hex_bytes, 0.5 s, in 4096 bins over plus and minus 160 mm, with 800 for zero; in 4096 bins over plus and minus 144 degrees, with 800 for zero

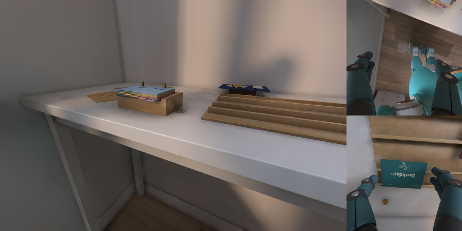R 536 49 141, -2 100 0, -93 -2 35, 114, tips 0 -66 146, 12 65 146, -12 65 146. L -210 -112 125, 0 100 0, 98 0 -22, 126, tips 0 75 145, 12 -74 147, -12 -74 147. Base. Camera 92, 0 35 94, 100 0 0

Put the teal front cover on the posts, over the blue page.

8087F48D17FF7FD7FC190800800800800800800800800800800800800800800800000800800800800800800800800800800800800
